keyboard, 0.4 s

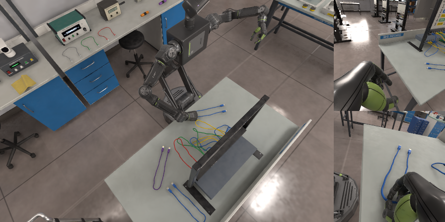R 114 1319 704, -7 94 34, 98 1 20, 0, tips 18 37 107, 19 52 109, 7 44 67, -10 42 60, -21 41 54. L 625 1038 1206, -54 77 -34, -54 -1 84, 14, tips 15 -26 124, 15 -67 126, 7 -44 74, -10 -40 66, -21 -39 60. Base. Camera 1322, -5 87 49, 100 6 0

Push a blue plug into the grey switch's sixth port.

R> d1 w1 index 0 1 0 little 0 0 1 L> x1
